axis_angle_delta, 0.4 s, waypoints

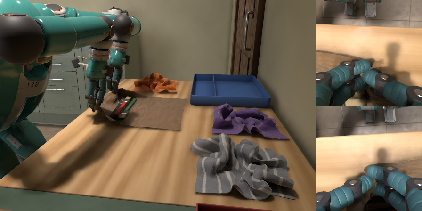R 379 -101 51, -20 0 -98, 2 100 0, 0, tips 0 -4 141, 12 6 144, -12 7 145. L 385 95 52, -19 0 -98, 2 100 -1, 0, tips 0 2 140, 12 -7 144, -12 -6 145. Base. Camera 710 -861 318, -15 93 -32, 99 16 -1

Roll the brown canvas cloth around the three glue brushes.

right position: 1.6 -0.3 0.9; rotation: 0.04 1.00 0.00 7.9; thumb: 0.0 2.1 -1.3; index: 0.0 -1.9 -1.0; middle: 0.0 -2.1 -1.1
left position: 1.5 0.3 0.9; rotation: 0.01 1.00 0.00 8.1; thumb: 0.0 -1.9 -1.2; index: 0.0 2.1 -1.1; middle: 0.0 2.0 -1.1
